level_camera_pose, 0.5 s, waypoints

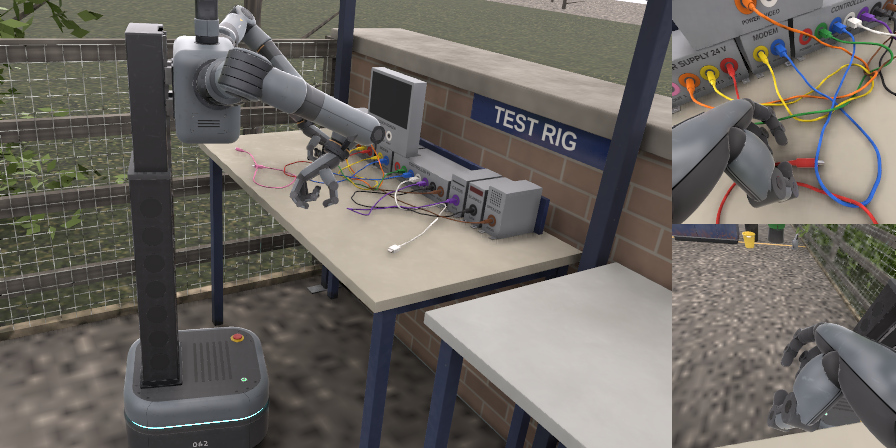R -8 577 1364, 15 88 -45, -99 15 -4, 18, tips 17 23 108, 26 71 109, 6 44 75, -13 40 67. L -5 702 2058, -2 89 -45, -90 -21 -37, 11, tips 17 -27 107, 26 -66 108, 6 -43 75, -13 -40 66. Base. Camera 1568, 3 41 91, 100 -7 0
R498644591515588455401515496018t500500500i500500500m500500500r500500500 L499675765498589455410479463011t500500500i500500500m500500500r500500500 B500500500

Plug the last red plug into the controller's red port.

L499679759496590458408480466010t500500501i500500501m500500501r500500501
